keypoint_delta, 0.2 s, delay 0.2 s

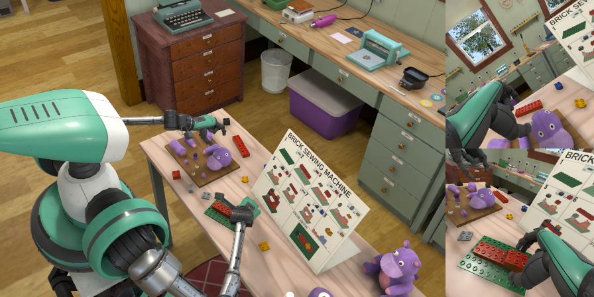R 45 1212 923, -29 92 27, 60 -5 80, 50, tips 15 14 124, 23 79 126, 6 79 125, -10 40 64, -22 40 58. L -33 1115 1229, 40 91 9, -80 39 -45, 33, tips 15 -14 125, 15 -80 125, 7 -44 74, -10 -40 66, -22 -39 60. Base. Camera 1254, -1 69 72, 100 1 0

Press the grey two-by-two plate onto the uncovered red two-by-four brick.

R498491499502499502498501495t500501500i500500500m499500500r500500501l501500501 L500500500496502498503499502t500500499i500500500m500500499l500500500 B500500500
